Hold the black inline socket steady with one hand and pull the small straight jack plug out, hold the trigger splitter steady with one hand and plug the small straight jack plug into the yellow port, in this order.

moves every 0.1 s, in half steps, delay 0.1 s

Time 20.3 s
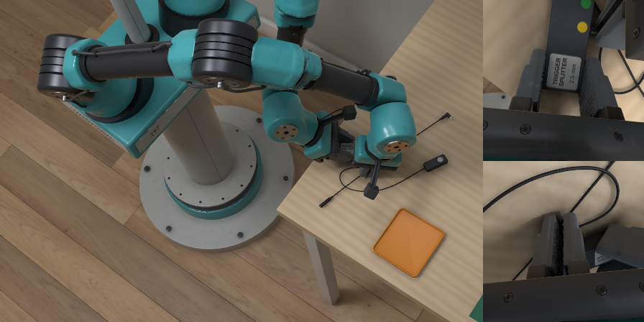C562 R506884429471596503405471507006 L498883442563577495492500400035

R502500512500496500500
R500500515
R500500515503498501500
hold
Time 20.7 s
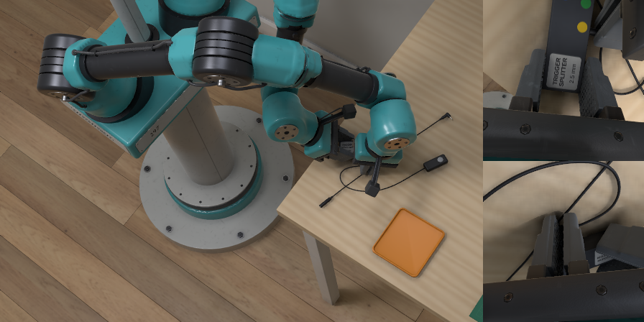C562 R506884431471596502404471505006 L498883443563577497494501400035

R501500508
R501500508502500499500
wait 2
R500500500
R498500494500502500500
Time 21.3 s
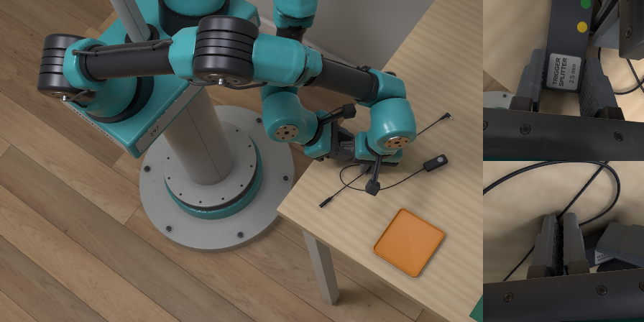C562 R506884431471596502404471505006 L498883443563577497494501400035

R498500492500504500500
R498500494
hold
hold
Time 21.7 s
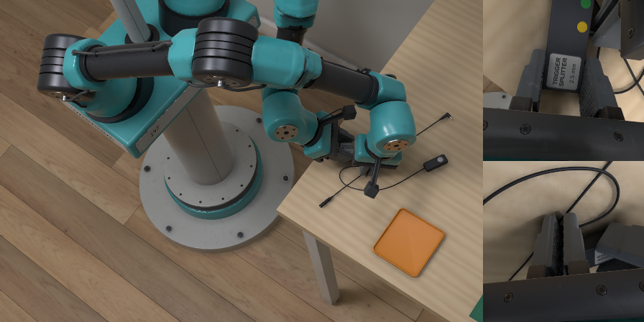C562 R506884430471596503405471506006 L497883442563577495492501400035

R499500498
hold
hold
hold
R500500500500500500510 L501500502500500500515
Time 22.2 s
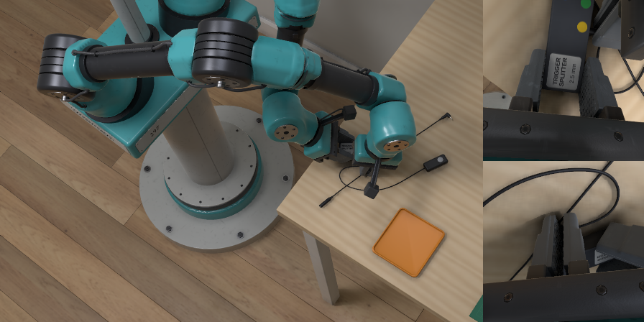C562 R506884430471596503405471507006 L497883442563577495491501400035

hold
L500500500
hold
R500498500
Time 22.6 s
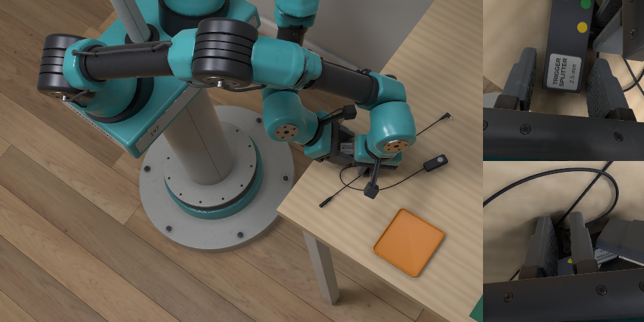C562 R506884430471596503405471507016 L498883442563577495491501400050

R502492499 L498492501
R505484496500500500507 L494482500
R511468494 L487468500
R518454490500498500522 L484454501500500500510
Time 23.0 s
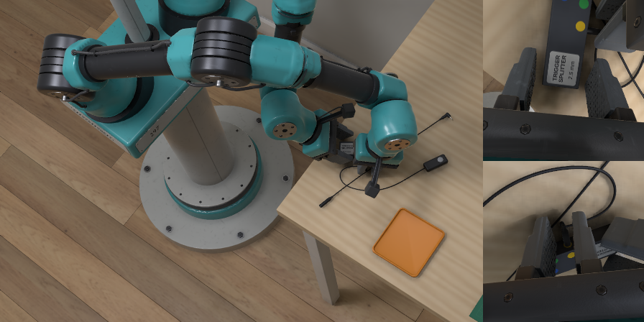C562 R506882429471596503405471507023 L497880442563578495491501400050

R525444486 L473444502
R528444483500500500524 L466442505500498500517
R529446485 L465446503
R525454488501500502511 L471454503
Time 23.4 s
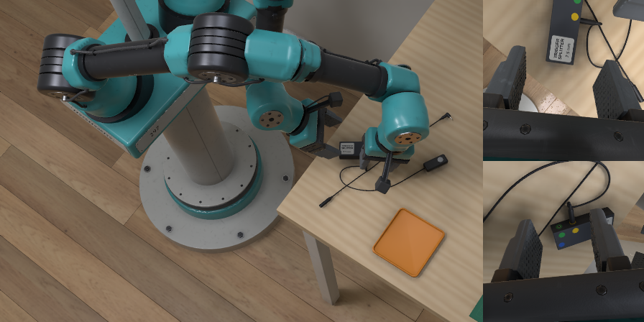C562 R512870426471596503404471506054 L490868443563577495492500400068

R520466490 L480466502
R511482494500500500500 L487482500
R505492496 L494492500
R502498499 L500498500502500499503
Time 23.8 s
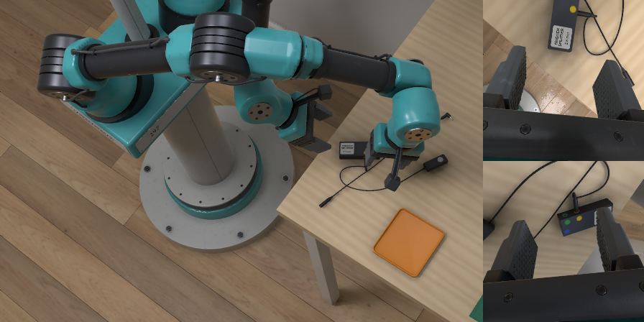C562 R516863424471596503405471506060 L486861443563578495492500400068

hold
hold
hold
hold
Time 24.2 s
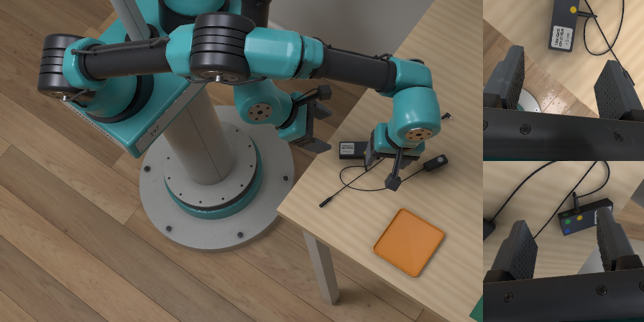C562 R516863424471596503405471506060 L486861443563577496492501400071

hold
hold
hold
hold
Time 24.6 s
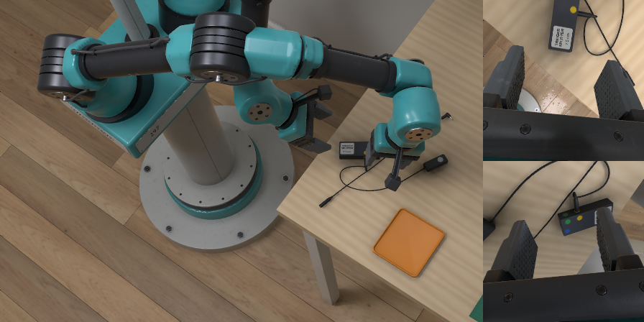C562 R516863424471596503405471506060 L486861443563577496492501400071

hold
hold
hold
hold
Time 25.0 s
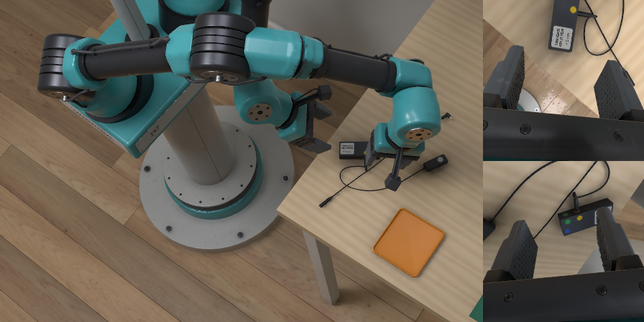C562 R516863424471596503405471506060 L486861443563577496492501400071

done
